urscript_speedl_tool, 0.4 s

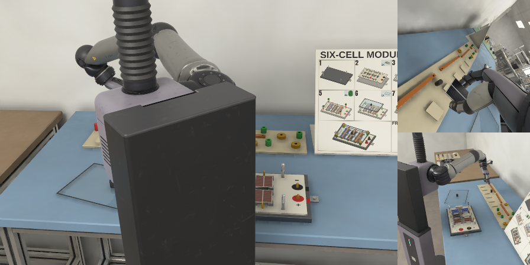R -238 586 1331, 3 100 -1, 99 -3 -16, 41, tips 12 12 104, 21 65 105, 5 65 105, -8 35 50. Base. Camera 694, -2 45 89, 100 5 0

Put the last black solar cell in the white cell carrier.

speedl(in_tool([0.001, 0.002, 0.000, 0.01, 0.00, 0.00]), a=5)
rq_move(173)
set_thumb([0.002, 0.001, 0.001])
set_index([0.000, 0.000, 0.000])
set_middle([0.000, 0.000, 0.000])
set_ring([0.000, 0.000, 0.000])
set_base([-0.155, -0.247, 0.005])
